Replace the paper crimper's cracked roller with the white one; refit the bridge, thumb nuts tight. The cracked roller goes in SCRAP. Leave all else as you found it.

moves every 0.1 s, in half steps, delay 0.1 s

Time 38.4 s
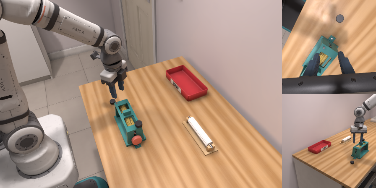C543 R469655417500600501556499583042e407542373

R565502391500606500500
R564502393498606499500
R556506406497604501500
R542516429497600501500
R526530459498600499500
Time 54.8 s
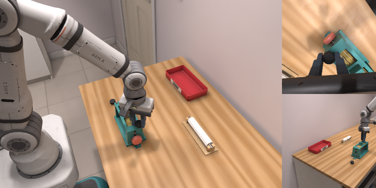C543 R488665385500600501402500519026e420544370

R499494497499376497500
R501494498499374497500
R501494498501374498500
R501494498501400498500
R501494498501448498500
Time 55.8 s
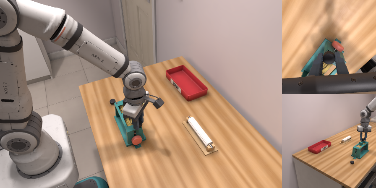C543 R488665385500600501456501410026e420544370

hold
R498498499
R498500499500526500500
R498500499500572500500
R500500500500610500500
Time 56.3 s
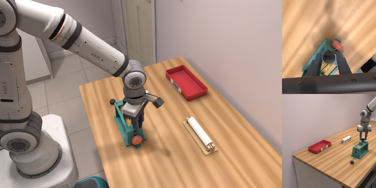C543 R488664385500600501452501412033e419544370

R500500500500622500500
R500500500500624500500
R500500500500624500500
R500502500502624501500
R500502500502624501500
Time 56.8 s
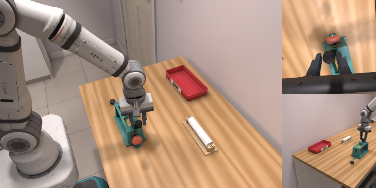C543 R488664385501600500400501494033e419544370

R500500500499626502500
R500500500499626502500
R500500500500624500500
R500500500500624500500
R500500500500624500500
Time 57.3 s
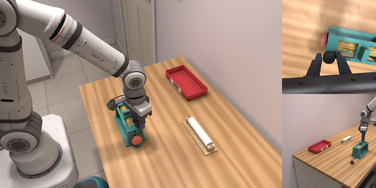C543 R488665385501600500448500585033e420544370

R500500500502624501500
R500500500502624501500
R500500500500624500500
R500500500500624500500
R500500500500624500500
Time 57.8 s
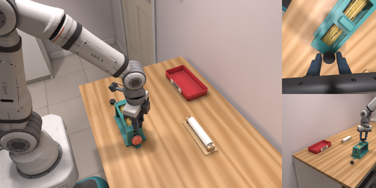C543 R488665385501600501550499587033e420544370

R498500499502626501500
R500500500502626501500
R500500500500624500500
R500500500500624500500
R500500500500624500500
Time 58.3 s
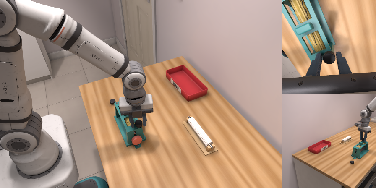C543 R488665385501600501600499497033e420544370

R500500500502624501500
R500500500500598500467
R500500500500554500500
hold
R500500500
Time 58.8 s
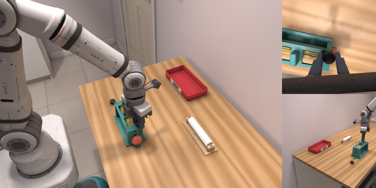C543 R488665385501600500562500422027e420544370

R500500500500474500500
R500500500500428500500
R500500500500390500500
R500500500500376500500
R500498500500376500500
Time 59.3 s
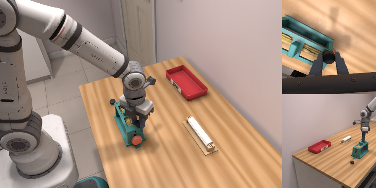C543 R488665385501600501588500452026e420544370

R500498500500376500500
R500498500500376500500
R500498500500376500500
R500498500501376498500
R500498500501376498500
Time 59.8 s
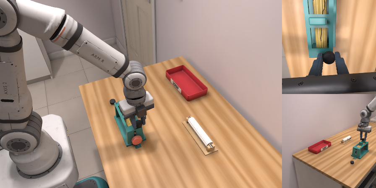C543 R488665385500600501584500555026e420544370

R498498499499374497500
R498498499501374498500
R498496499501376498500
R498496499500376500500
R498496499500376500500
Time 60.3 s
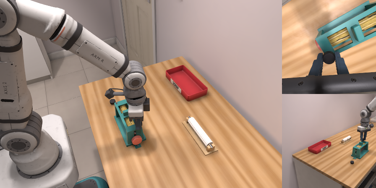C543 R488665385501600501492499600026e420544370

R498496499500376500500
R498496499500376500500
R498496499500374500500
R498496499501374498500
R499496497501376498500
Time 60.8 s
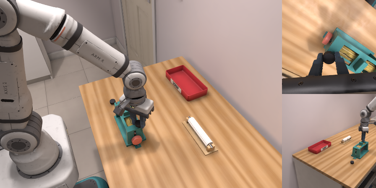C543 R488665385500600501408500540026e420544370

R499494497499376497500
R499494497499376497500
R501494498499376497500
R501494498499376497500
R501494498501400498500
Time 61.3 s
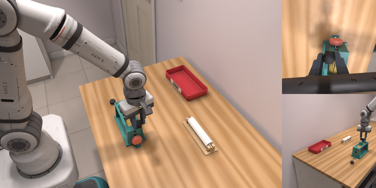C543 R488665385500600501421500438026e420544370

R501494498501446498500
hold
hold
hold
R501494498501500498510
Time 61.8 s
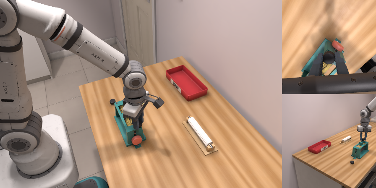C543 R488665385500600501456501410026e420544370

R501494498501500498507
hold
R500500500500502500500
R499500502500526500500
R500500500500572500500
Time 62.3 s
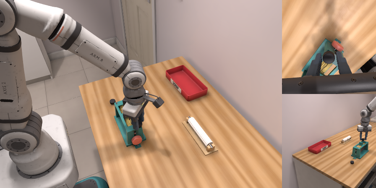C543 R488664385501600501455501410033e419544369

R498500499500608500500
R500502500499622502500
R500500500499624502500
R500500500500626500500
R500500500500626500500
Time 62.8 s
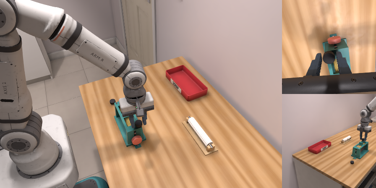C543 R488664385500600500401500483033e419544370

R500500500502624501500
R500500500502624501500
R500500500500624500500
R500500500500624500500
R500500500500624500500
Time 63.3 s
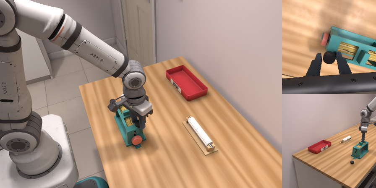C543 R488664385501600500439500579033e419544369

R498500499502624501500
R500500500502624501500
R500500500499626502500
R500500500499626502500
R500500500500624500500
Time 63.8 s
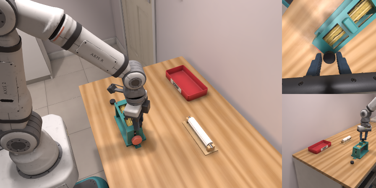C543 R488664385500600500541500591033e419544370

R500500500500624500500
R500500500502624501500
R500502500502624501500
R500500500500624500500
R500500500500624500500
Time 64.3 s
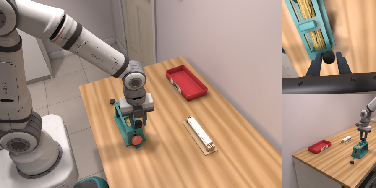C543 R488665385500600501600500508033e420544370

R500500500500624500500
R498500499500624500500
R500500500500600500467
R500500500500554500500
R500500500
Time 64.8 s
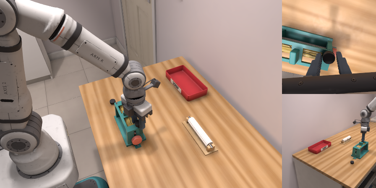C543 R488665385501600501563500422033e420544370

hold
hold
hold
R500500500500474500500
R500500500500428500500
R500500500500392500500
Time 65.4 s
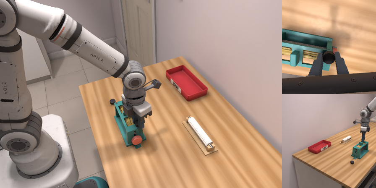C543 R488665385501600501565500424026e420544370

R500498500500378500500
R500498500500376500500
R500498500500376500500
R500498500500376500500
R500498500501374498500
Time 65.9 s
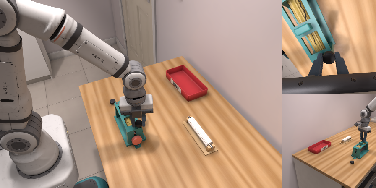C543 R488665385500600501599500515026e420544370

R500498500501374498500
R498498499501376498500
R498498499501376498500
R498496499501376498500
R498496499501376498500
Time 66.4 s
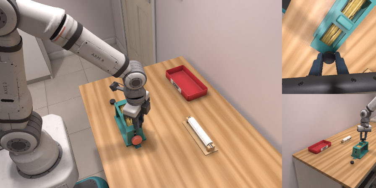C543 R488665385500600501534499594026e420544370

R498496499501376498500
R498496499500374500500
R498496499500374500500
R498496499500376500500
R499496497500376500500
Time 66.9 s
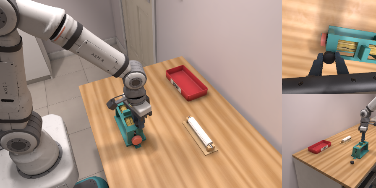C543 R488664385500600501433500574026e420544370

R499496497501376498500
R499494497501376498500
R499494497499376497500
R499494497499374497500
R499494497499374497500
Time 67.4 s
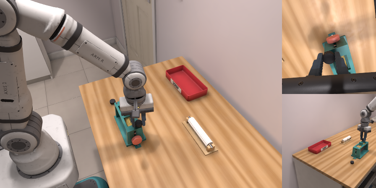C543 R488664385500600501403500477026e419544370

R501494498499376497500
R501498498498402499500
R500500500500446500500
hold
hold
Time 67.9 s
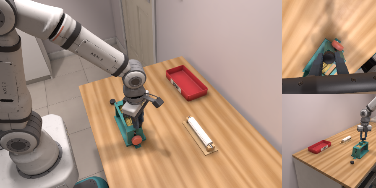C543 R488664385501600501456501410026e419544369

hold
R500484500500514500500
R502470494500532500500
R514466469500560500500
R524476439499584502500
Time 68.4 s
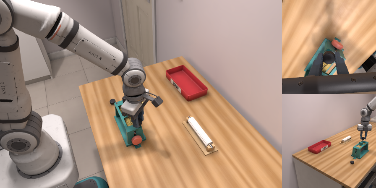C543 R488661385501600501448501415026e417543369

R534496417499600502500
R536518413499604502500
R530544426500604500500
R524564445500604500500
R514584467498604499500
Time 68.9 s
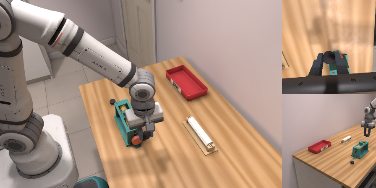C543 R495662367500600501402500480026e423545365

R507596483497600501500
R502590494500584500500
R500572500500562500500
R500550500500536500500
R497534501
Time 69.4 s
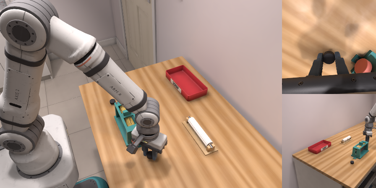C543 R497683362500600501416500554026e439551363

R500516500
hold
R500500500
hold
hold
R500500500500500500510
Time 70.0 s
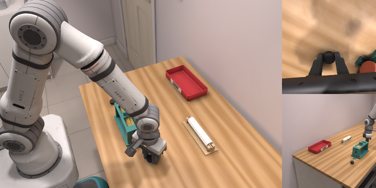C543 R497688362500600501419500559026e443553363

R500500500500500500508
hold
hold
R500492500500502500506
R500478500500504500500
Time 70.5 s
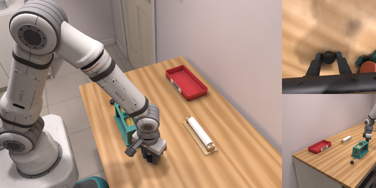C543 R497688362500600501419500559034e443553363

R500450500500510500500
R500418500500516500500
R498394504500522500500
R494380508500526500500
R483390530500530500490
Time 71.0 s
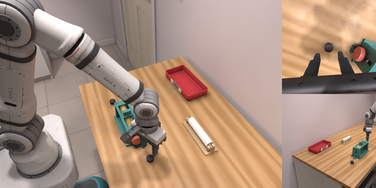C543 R497670363501600501427500569040e431548363

R466412559500532500500
R451444588500532500500
R444474604500530500500
R441494612501528503500
R439502615502526501500
